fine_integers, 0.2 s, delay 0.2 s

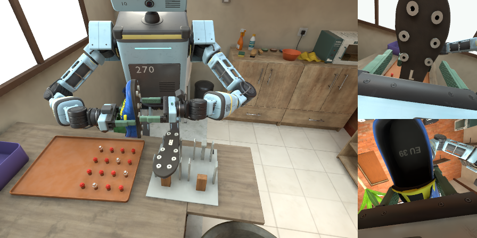R 442 -74 299, -1 100 -2, -100 -1 1, 70. L 442 -30 331, 0 -100 3, -100 0 2, 106. Base. Camera 1061 60 768, -78 6 -62, 6 100 1
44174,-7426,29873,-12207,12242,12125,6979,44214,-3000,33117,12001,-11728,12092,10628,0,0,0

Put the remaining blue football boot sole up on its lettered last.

44135,-7418,29929,-12200,12229,12126,5995,44126,-5481,33147,12005,-11636,12056,10628,-3,5,0
